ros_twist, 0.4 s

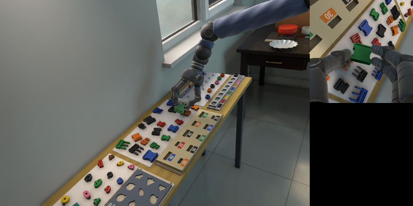R 787 -425 82, 19 60 -77, 71 47 53, 41, tips 0 -33 176, 15 29 177, -15 33 178. Base. Camera 304 387 691, 53 -66 -53, -83 -54 -16

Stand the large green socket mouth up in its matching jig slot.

twist: {linear: {x: -0.100, y: -0.034, z: -0.003}, angular: {x: -0.95, y: -0.83, z: 0.71}}
gripper: {position: 0.026}
thumb: {thumb_x: 0.000, thumb_y: 0.000, thumb_z: 0.000}
index: {index_x: 0.000, index_y: 0.000, index_z: 0.000}
middle: {middle_x: 0.000, middle_y: 0.000, middle_z: 0.000}
cmd_vel: {linear: {x: 0.000, y: 0.000}, angular: {z: 0.000}}
